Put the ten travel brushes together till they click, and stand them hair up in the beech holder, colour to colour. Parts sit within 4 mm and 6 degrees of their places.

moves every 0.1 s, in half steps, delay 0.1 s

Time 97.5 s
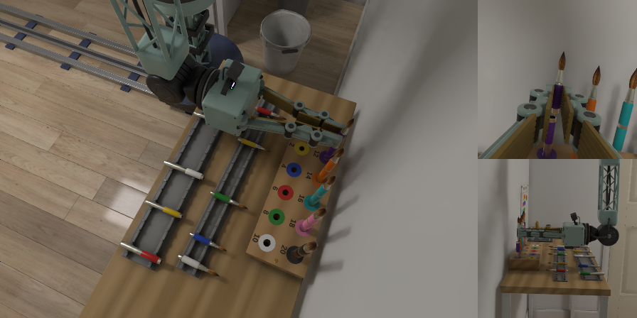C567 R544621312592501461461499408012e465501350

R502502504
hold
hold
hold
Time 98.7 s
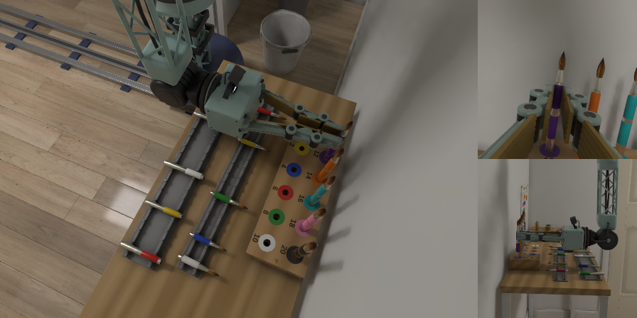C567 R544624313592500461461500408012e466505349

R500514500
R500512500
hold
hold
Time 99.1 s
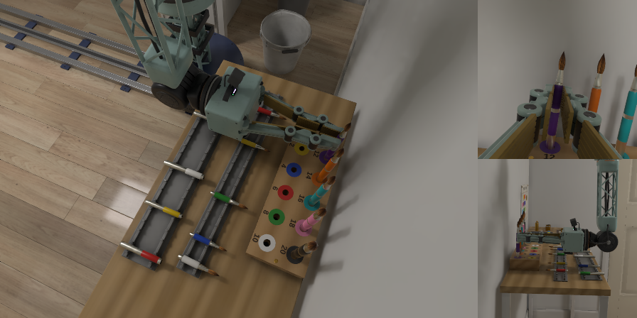C567 R544625313592499461461500408012e466508348

R500502500
R500496500
R500492500
R500490500
hold
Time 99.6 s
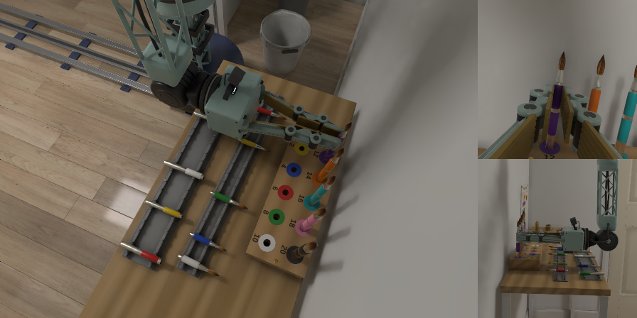C567 R544624313592500461461500408012e466506349

R500498500500498498500
hold
hold
hold
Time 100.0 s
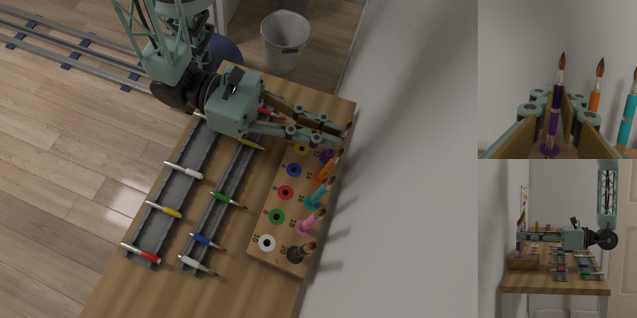C567 R544624313592500462462500408012e465506349

R500506500
R500510500500500500512
R500508500
hold
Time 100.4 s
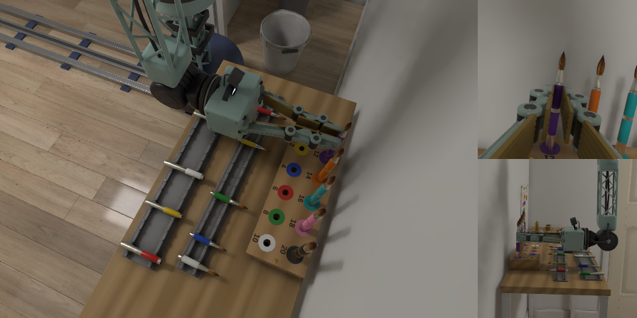C567 R544625313592500462462500408012e465507348

hold
hold
hold
R498500502500500504500
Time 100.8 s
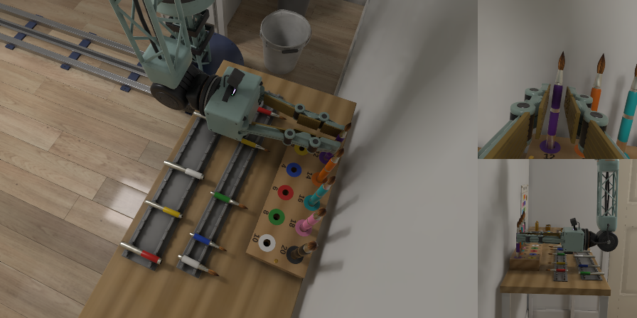C567 R544625313592500462462500408024e466507348

R484496505505500514500
R468492510511500523500
R459488510514500533500
R456488506516500537500
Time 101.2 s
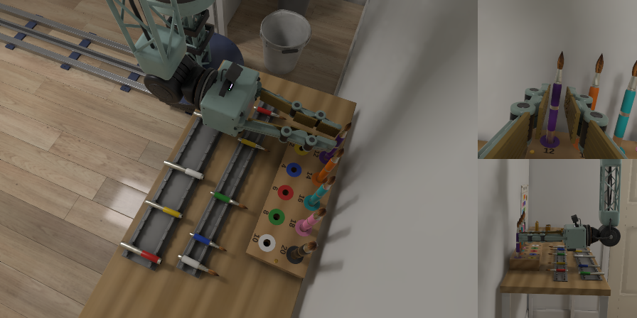C567 R541624314592508461461500408024e463499351

R452488503516498539500
R450490499518498541500
R448492493518498543500
R443492489518500543500
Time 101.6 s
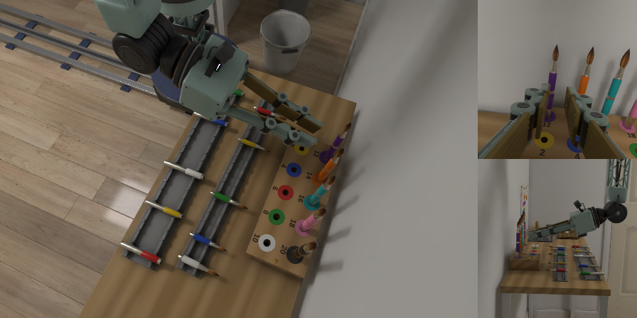C567 R531622314587535464462500408024e456476361

R439496483516500543500
R437496481516500543500
R435500478516500543500
R434502474516500541500
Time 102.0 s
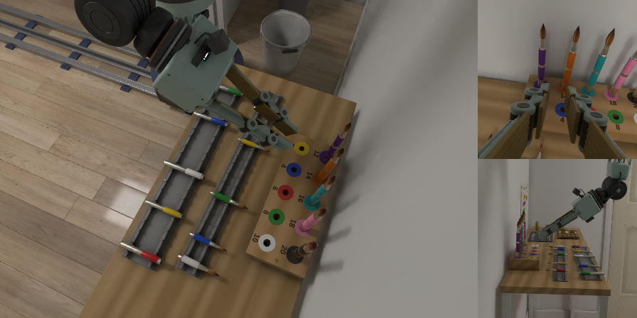C567 R519622312573561470462500407024e453458374

R438504473516500539500
R442504473514502535500
R446504473512502531500
R450508473510500530500
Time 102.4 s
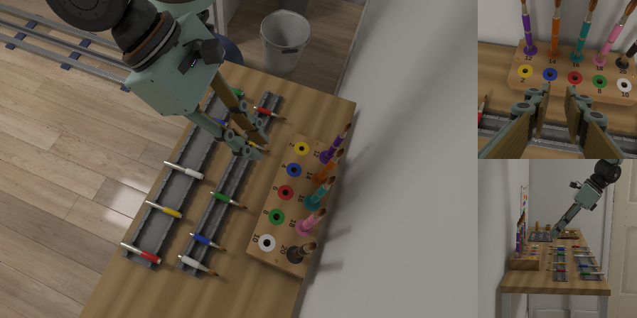C567 R505622307556580478462501407024e453450380

R455508474510500528500
R455508474508502528500
R455510474508502528500
R455512474510500528500
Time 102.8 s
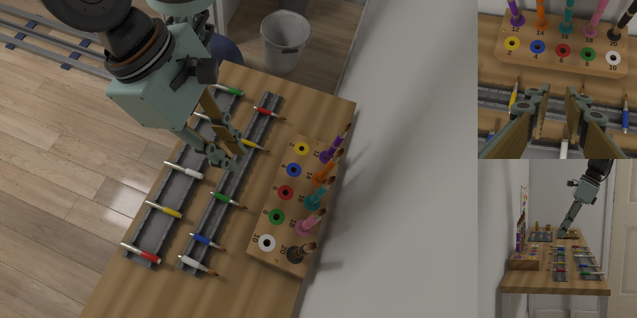C567 R495623302540590484462501407024e454450381

R453512475510500528500
R450516473510500530500
R448518471512500531500
R446522467512500533500
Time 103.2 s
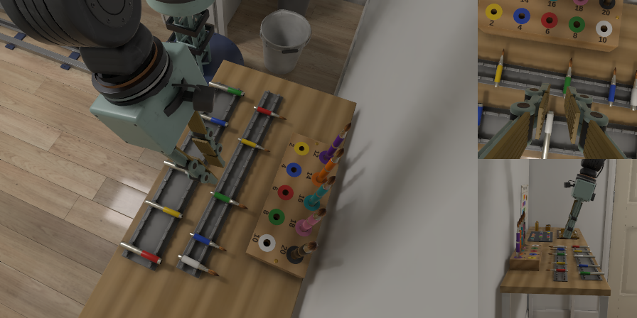C567 R485626296524597491462501407024e456453378

R440524465514500537500
R440526465514500541500
R442530465514502543500
R450532467514500543500
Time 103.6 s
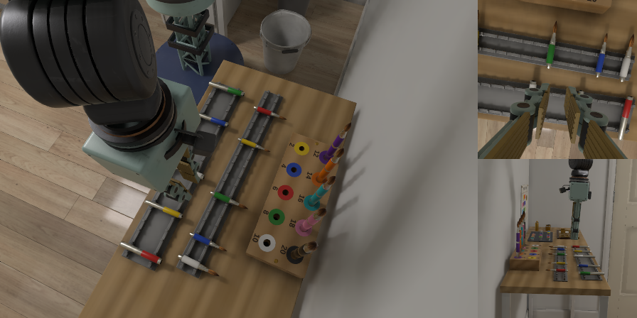C567 R473630289501600502463502407024e460463371

R458532470514500543500
R467532478512500541500
R479530485510500539500
R489524491508498532500
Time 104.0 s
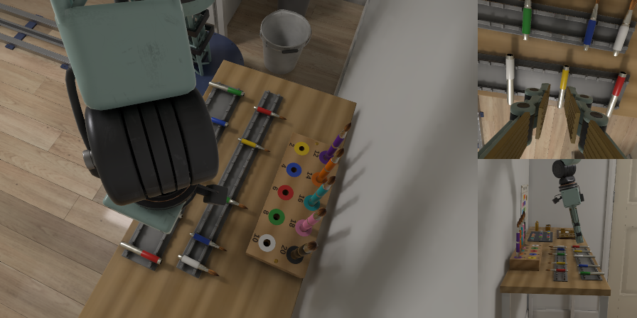C567 R464636283474596513462502408024e468479361

R498514496503498520500
R498504500
hold
hold
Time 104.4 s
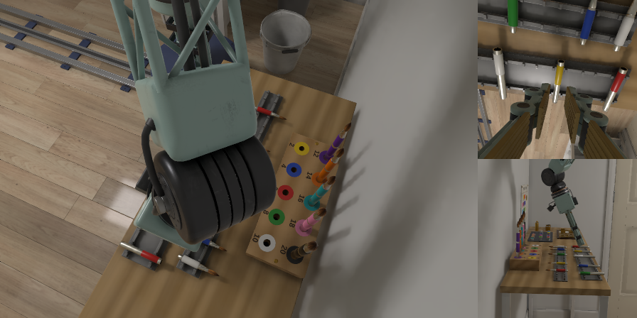C567 R462639282461591516462500408024e474488358

hold
R500518502
R500534502502500500500
R500540502
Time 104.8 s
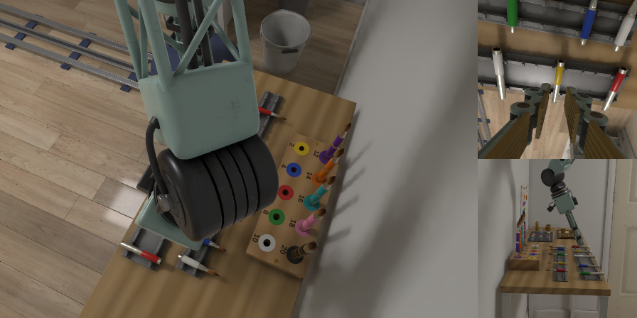C567 R462640282461591516462499407024e474489358

R500532500
R500520500
R500514500
R500506500
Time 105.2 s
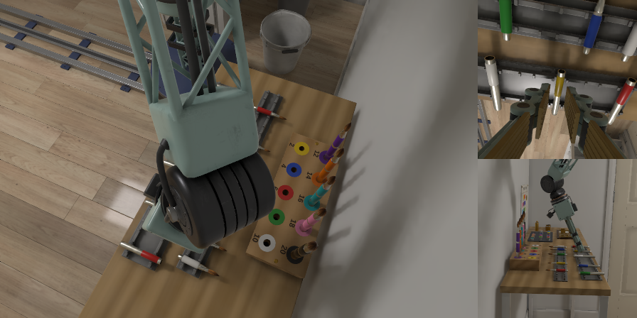C567 R462647282461590517462501407024e475494355

R500502500
hold
R500500500500500500476
R500500500
